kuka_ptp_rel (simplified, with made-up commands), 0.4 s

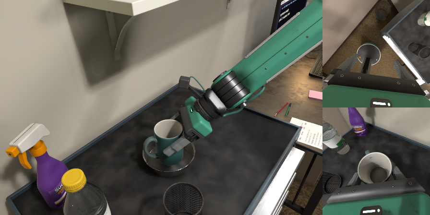R joints -11 118 -30 106 -125 -7 -128, 549 -591 85, 74 14 -65, 18 -98 0, 76. L joints 111 6 -86 90 -69 96 -94, 492 -96 288, 0 0 -100, 0 -100 0, 110. Torso joints 764. Camera 496 -135 526, 11 -80 -59, -99 -9 -7

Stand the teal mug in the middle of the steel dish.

R: PTP_REL {A1 -0.42, A2 -1.09, A3 0.45, A4 -0.36, A5 -0.32, A6 0.45, A7 -0.46}
R: GRIP(65.7)
L: PTP_REL {A1 -0.05, A2 -0.11, A3 -0.05, A4 -0.22, A5 -0.03, A6 0.02, A7 -0.12}
